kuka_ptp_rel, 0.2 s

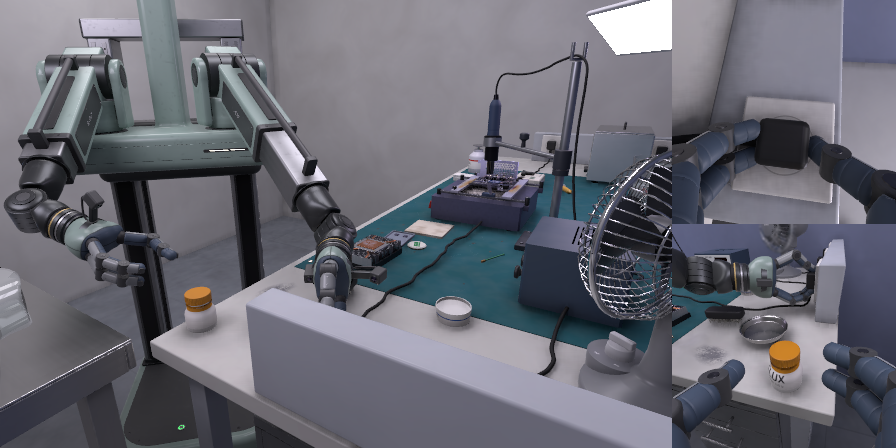R joints -1 60 24 88 -57 -25, 540 43 904, 44 84 -30, 89 -46 1, 61, tips 0 -40 145, 12 38 146, -12 38 146. L joints 21 60 151 -63 39 -129, 745 295 882, 96 -23 -13, 13 -4 99, 33, tips 0 24 144, 12 -26 146, -12 -26 145. Torso joints 688. Camera 1202 222 1174, -93 17 -32, 19 98 -2

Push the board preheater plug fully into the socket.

R: PTP_REL {A1 0.14, A2 -0.03, A3 0.5, A4 -0.03, A5 -0.11, A6 -0.02}
R: GRIP(60.9)
L: PTP_REL {A1 -0.21, A2 0.09, A3 0.9, A4 0.06, A5 -0.21, A6 0.01}
L: GRIP(18.2)
